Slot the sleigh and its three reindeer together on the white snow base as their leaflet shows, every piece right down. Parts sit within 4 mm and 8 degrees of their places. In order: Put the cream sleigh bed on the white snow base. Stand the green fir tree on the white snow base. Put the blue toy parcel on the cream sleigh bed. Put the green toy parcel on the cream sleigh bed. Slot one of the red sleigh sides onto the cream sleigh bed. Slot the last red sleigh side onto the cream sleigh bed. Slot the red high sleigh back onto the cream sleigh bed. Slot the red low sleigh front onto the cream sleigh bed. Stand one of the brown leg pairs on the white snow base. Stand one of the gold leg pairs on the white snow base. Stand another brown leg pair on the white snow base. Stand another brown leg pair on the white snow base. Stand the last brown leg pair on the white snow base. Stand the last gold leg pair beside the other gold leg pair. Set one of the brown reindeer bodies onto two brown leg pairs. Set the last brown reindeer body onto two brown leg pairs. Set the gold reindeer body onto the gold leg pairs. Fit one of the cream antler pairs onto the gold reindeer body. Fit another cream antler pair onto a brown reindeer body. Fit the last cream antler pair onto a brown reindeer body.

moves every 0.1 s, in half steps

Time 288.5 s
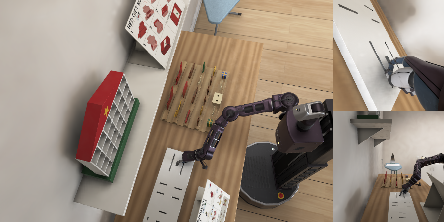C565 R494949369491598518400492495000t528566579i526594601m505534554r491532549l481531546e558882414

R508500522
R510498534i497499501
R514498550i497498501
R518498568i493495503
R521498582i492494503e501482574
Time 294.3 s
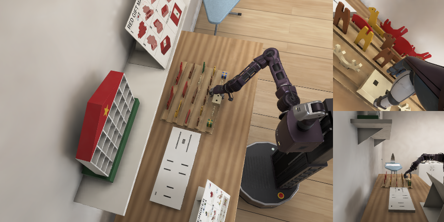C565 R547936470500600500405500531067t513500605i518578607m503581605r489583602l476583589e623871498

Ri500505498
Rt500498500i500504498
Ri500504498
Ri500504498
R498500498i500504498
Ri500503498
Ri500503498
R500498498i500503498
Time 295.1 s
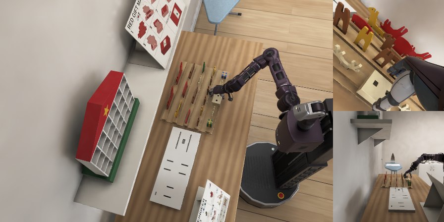C565 R547936470500600500405500531071t513497605i517579607m503582605r489583602l476583589e623870498

Ri500504498
hold
R502508498
R506522498
R506530498i501503498
R504532498i501503498
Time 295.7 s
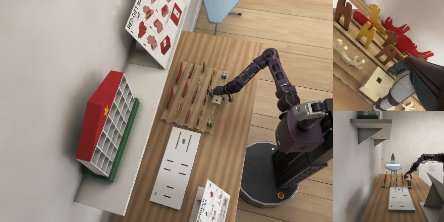C565 R548940470500600500405500531071t513497605i517579607m503582605r489583602l476583589e623871498

R502524498i500503498
R502512498i500504498
Ri500504498
Ri500504498
Ri500504498
Rt501507500i501508498m500493500
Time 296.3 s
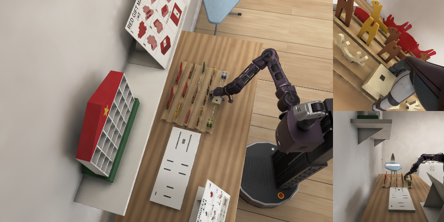C565 R548943470500600500405500531071t513497605i517579607m503582605r489583602l476583589e622871498

Rt502512500i501507498m500488500
Ri501505499
Ri500499500
Rt500503500i500496501m500496500
Rt500505500m500494500
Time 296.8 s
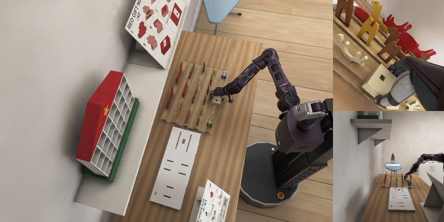C565 R548943470500600500405500531058t514506605i518583606m503572605r489583602l476583589e622871498

Rt500507500i500496501m500492500
Rt501509499i500497500m501491499
Rt501511499m501490499
Rt500512499i500498500m501489498
hold
hold
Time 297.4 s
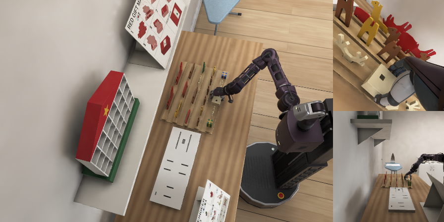C565 R548943470500600500405500531054t516508604i518578607m504571606r489583602l476583589e622871498

R500488498
R500476496
R498462496
R496452492
R484434478
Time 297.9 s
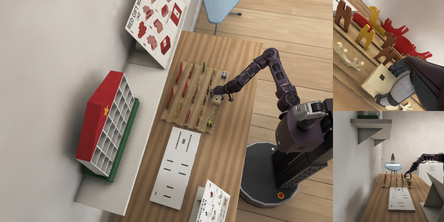C565 R547936470500600500405500531054t516508604i518578607m504571606r489583602l476583589e623871498

R468424458
R444430432
R429444410
R419462398500498500500e378464455
R417474394e374466439
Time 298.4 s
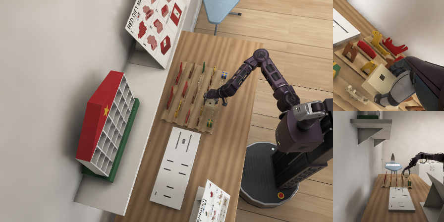C565 R533921452501600500405501530054t516508604i518578607m504571606r489583602l476583589e603864492

R415480392e378470427
R417484390500498500500e388480419
R419484392e400484411
R417482392500498502500e409488403
R419486394e419494398
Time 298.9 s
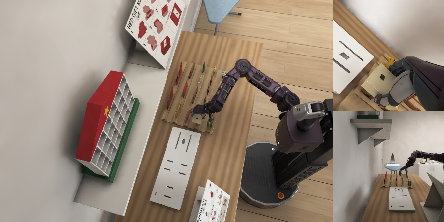C565 R511917425501600500404501529054t516508604i518578607m504571606r489583602l476583589e575859471

R417492394500498502500e427504392
R419510396e437514388
R425530402500498502500e445528384
R442562426e463544406
R464584454
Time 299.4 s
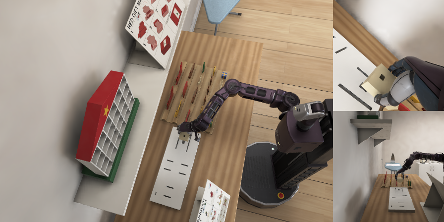C565 R492922400502600500404502528054t516508604i518578607m504571606r489583602l476583589e559864442

R484584482
R496566496
R502538502
hold
hold
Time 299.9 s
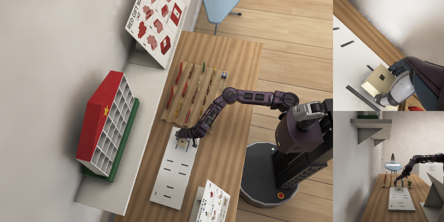C565 R490936397501600500404501528054t516508604i518578607m504571606r489583602l476583589e558873438

hold
hold
hold
R502498500
R504498500
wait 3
